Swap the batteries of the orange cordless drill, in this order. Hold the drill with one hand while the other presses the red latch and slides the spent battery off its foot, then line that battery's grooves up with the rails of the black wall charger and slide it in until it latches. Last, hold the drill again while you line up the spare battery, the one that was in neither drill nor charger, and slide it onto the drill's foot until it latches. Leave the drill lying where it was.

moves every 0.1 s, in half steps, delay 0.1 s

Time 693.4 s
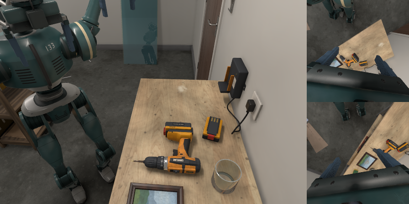C540 R429557367500600500577500563110e358525376 L465552443499600500577501563110e444528507

hold
R500506500 L500504500
R500518500e500518500 L500518500e500518500
R500534500e500536500 L500534500e500536500
R500548500e499544498 L500548500e501546502
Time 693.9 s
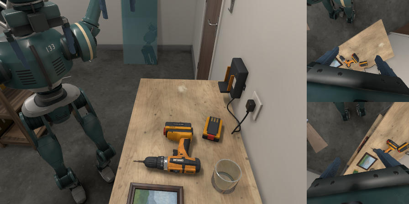C540 R429561367500600500577500563110e358528376 L465556443499600500577501563110e444532508

R500552500e496542498 L500552500e502546503
R500548500e499542498 L500548500e501544502
R500542500e500542500 L500544500e500542500
R500540500e500542500 L500542500e500542500
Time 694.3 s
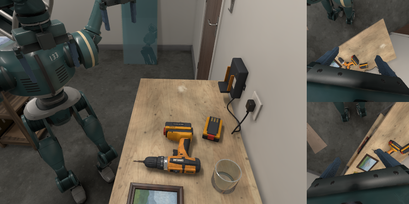C540 R429571367501600500577500563110e357537376 L465567443499600500577501564110e444541508

R500538500e501542502 L500536500e499540498
R500526500e505540504 L500524500e497534495
hold
R500500500
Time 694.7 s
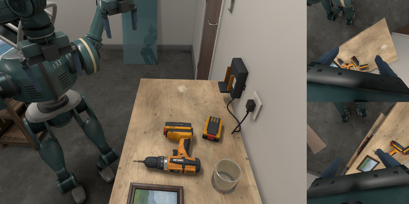C540 R429577367500600500577500563110e358545377 L465572443499600499577501563110e444548507

hold
hold
hold
hold
L500500500498498501500
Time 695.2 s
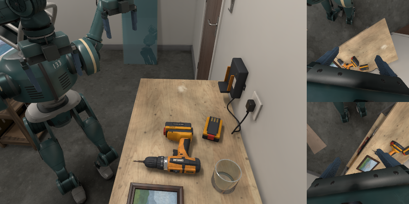C540 R429577367500600500577500563110e358545376 L465572443499600500577501563110e444548507

L502500499496496501500
L505502497492492503500
L505502497489488505500
L506502494486484507500
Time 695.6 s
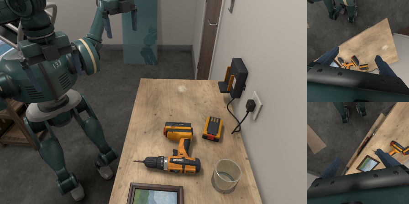C540 R429577367500600500577500563110e358545376 L466572442497600494573506568110e444549509

L507502493482482510500
L510500491479478512500
L512498489476474514500e520528525
L511498488472470519500
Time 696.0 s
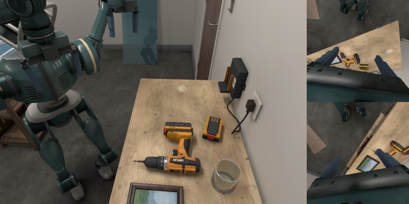C540 R429577367501600500577500563110e358545376 L467572441492598481563520575110e446551512

L512496485470468523500
L513492484469464526500
L517488482468462531500e522540529
L518486480466462540500e529548529
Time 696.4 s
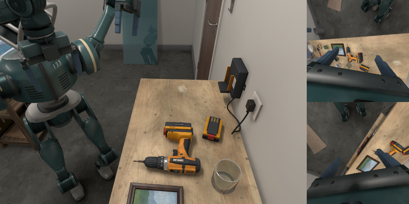C540 R429577367501600500577500563110e358545376 L470570437482586453532550580110e451561520

L521482481465460545500e528550527
L521476481466460550500e528554527
L523472480466462557500e530558523
L527468479467464566500e532562519
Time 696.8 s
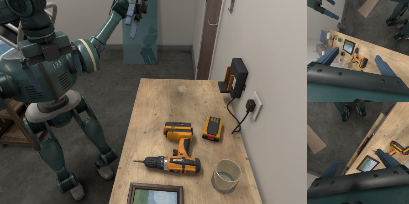C540 R429577367501600500577500563110e358544376 L475565433471562427486573567110e457572525

L531464479467466573500e533566514
L534460482469470579500e534572511
L536456483471474585500e537574504
L542456484471480592500e538572496
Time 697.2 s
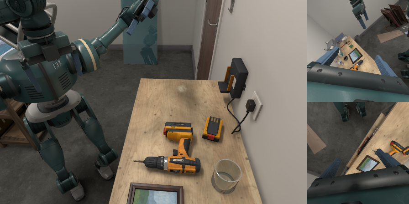C540 R429577367501600500577500563110e358545376 L481558429464529411439565545110e463583527

L546456483472488598500e538574489
L549458484476498603500e540576480
L555460482477506609500e541574472
L560462479478514614500e540572463
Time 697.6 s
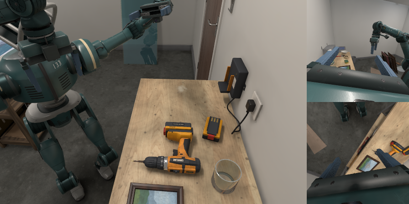C540 R429577367500600500577500563110e358544376 L493547425466479408406501535110e473602523

L567468471479522618500e539572454
L578478462480532624500e540566444
Re500500500 L591490446481540633500e537558434
L602510422484546644500e538548424
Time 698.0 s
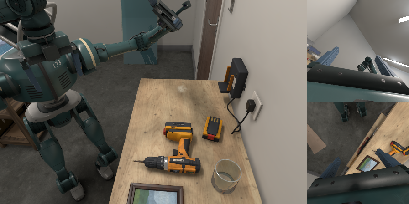C540 R429577367500600500577500563110e357544376 L509542417484442420450435557110e481616512

L604542393490548647500e534536419
L594574371500546643500e528524420
L575602358509540634500e523512424
L548624349516534627500
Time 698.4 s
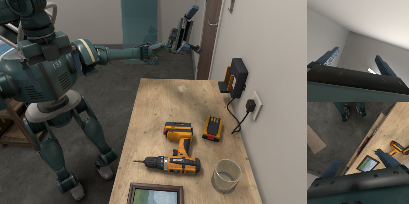C540 R429577367500600500577500563110e358544377 L528555390520444420549434558110e488622495

L518644348524530621500
L486660350534528615500
L457668365541522610500
L438672387547514608500e507470432
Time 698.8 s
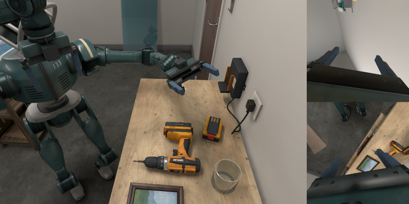C540 R429577367500600500577500563110e358544376 L528583361532483407592482535110e491620483

L427670414551506608500e503460437
L437650453553490604500e501452444
Re497496499 L451626485549476597500e497452453
L476594511540464584500e496454466
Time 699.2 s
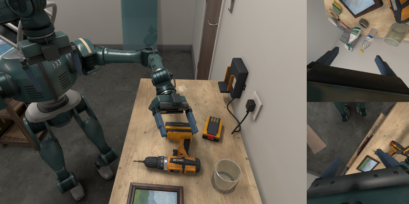C540 R429577367500600500577500563110e357544376 L513620345521546414577546543110e491610467

Re501506502 L495564525533456574500e494458473
L507542532528450566500e494462480
L512528535524446556500e493466483
L517518539519444550500e494466487
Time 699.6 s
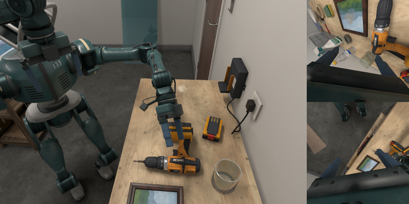C540 R429576366501600500577500563110e358544377 L513631352519573434528561574110e490602462

L518510541516442545500e494472492
L520502540514442542500e493468490
L517498539513444537500e493470493
L516494538511446531500e493472493
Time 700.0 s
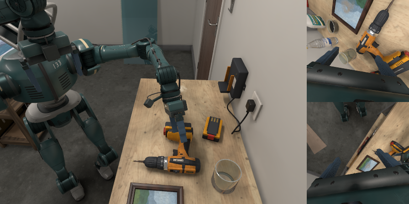C540 R429577367500600500577500563110e358545377 L517632360518585451475553581110e489596460

L516492538509446528500e494474494
L515490536508448526500e493480497
L511488534507452524500e495482496
L510486532506456520500e494480499
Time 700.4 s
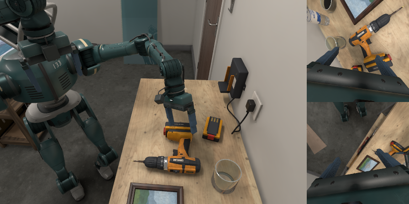C540 R429577367500600500577500563110e358545377 L520630368517591463437539567110e488591459

L509484530507460517500e493478497
L506486527506462515500
L506488523505466514500
L505488521504470509500
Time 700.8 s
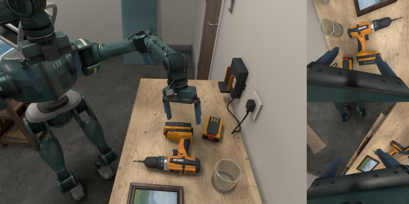C540 R429577367500600500577500563110e358545377 L522627374515595471416527547110e487588459

L503488519503474508500e496484501
L504490517503478508500
L503492512502482506500
L501496509503488505500
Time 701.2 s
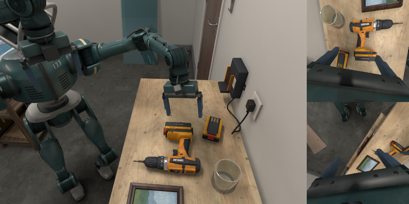C540 R429577367500600500577500563110e358545377 L522625377514596476408522533110e486585459

L500496507502492503500
hold
L501500502500498500500
L500500500
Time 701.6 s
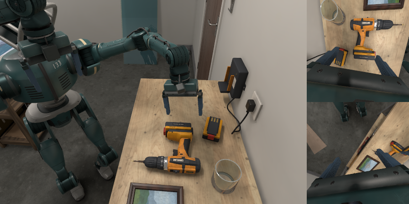C540 R429577367500600500577500563110e358545377 L523624378514596477406520529110e486585459

hold
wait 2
R502502499500502500500
R502504496500504500500
R504508495500508500500
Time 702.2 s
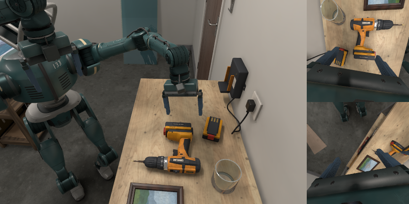C540 R429577366500600500578500562110e358545376 L522624378514596477406520529110e486585459

R504512492499514498500
R508516490497518499500e499504488
R508518487497520499500e500506483
R512524485496524498500e502508484
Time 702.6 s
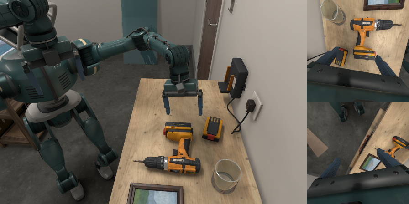C540 R430580364501600499585500552110e358545374 L522624378514596477406520529110e486585459

R512528482498530497500e502508484
R512530482498532497500e502510482
R513534479497536495500e501510480
R515538480497538495500e503512479
